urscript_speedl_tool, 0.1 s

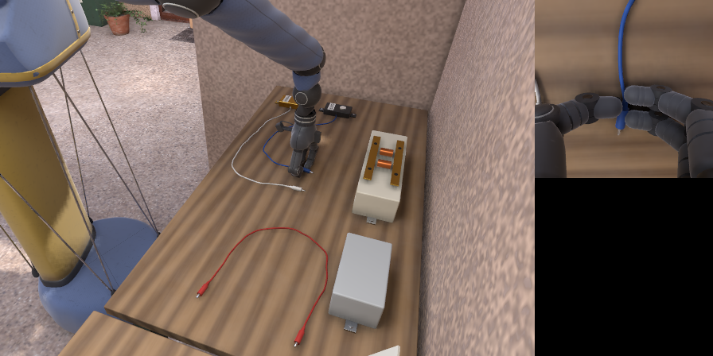R 111 709 901, 1 100 0, 44 -1 90, 2, tips 0 -13 154, 15 10 155, -15 12 156. Camera 707, 1 63 77, 100 -1 0

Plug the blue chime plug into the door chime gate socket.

speedl(in_tool([-0.010, 0.027, -0.054, -0.01, 0.01, -0.09]), a=5)
rq_move(255)
set_thumb([0.000, 0.030, -0.010])
set_index([0.000, -0.017, -0.005])
set_middle([0.000, -0.021, -0.004])
